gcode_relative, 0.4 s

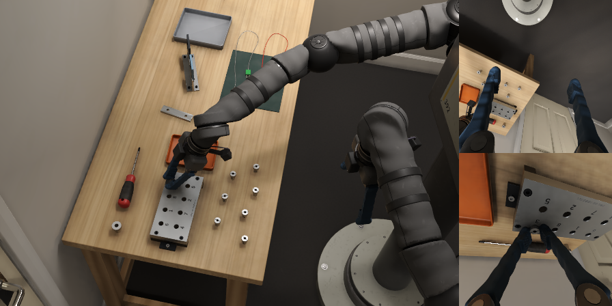R 796 -31 856, 45 9 -89, -20 98 0, 16. L 375 179 1134, 0 0 -100, -7 100 0, 124. Camera 724 796 2292, -6 -53 -84, -100 7 2

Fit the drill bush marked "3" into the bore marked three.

T1 G91 G1 X0.6 Y-0.9 Z1.1 A0.0 B0.0 C0.0 S27.2
